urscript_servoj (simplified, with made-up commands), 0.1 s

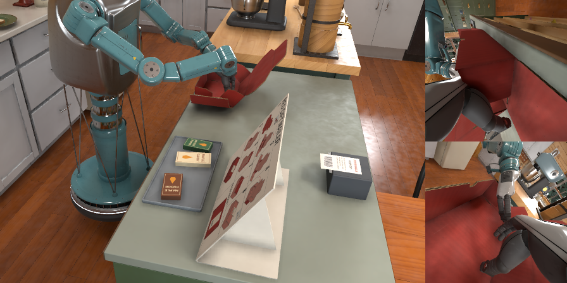R joints 63 6 -40 61 65 -78 -62, 584 -20 18, 11 1 -99, -2 100 1, 62, tips 15 9 125, 21 87 126, 4 86 125. L joints 36 34 -46 111 20 -44 -40, 570 118 28, 80 15 -58, -19 98 0, 52, tips 15 -13 125, 21 -80 125, 4 -80 125. Torso joints 261. Base. Camera 795 -1454 739, -15 82 -56, 98 21 4
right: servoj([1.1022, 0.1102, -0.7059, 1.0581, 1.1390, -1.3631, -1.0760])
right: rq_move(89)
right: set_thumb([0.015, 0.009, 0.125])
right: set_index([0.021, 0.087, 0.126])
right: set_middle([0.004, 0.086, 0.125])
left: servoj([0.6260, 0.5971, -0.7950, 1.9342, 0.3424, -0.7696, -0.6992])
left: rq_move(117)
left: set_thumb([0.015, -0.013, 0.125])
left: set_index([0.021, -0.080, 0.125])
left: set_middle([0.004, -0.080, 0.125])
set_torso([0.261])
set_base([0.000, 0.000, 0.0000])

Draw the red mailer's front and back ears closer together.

right: servoj([1.1299, 0.1218, -0.6891, 1.1065, 1.1545, -1.4108, -1.0319])
right: rq_move(244)
right: set_thumb([0.018, 0.051, 0.114])
right: set_index([0.020, 0.060, 0.122])
right: set_middle([0.004, 0.071, 0.122])
left: servoj([0.6117, 0.5967, -0.7936, 1.9297, 0.3184, -0.7499, -0.7004])
left: set_thumb([0.015, -0.014, 0.125])
left: set_middle([0.004, -0.081, 0.125])
set_base([0.000, 0.000, 0.0001])
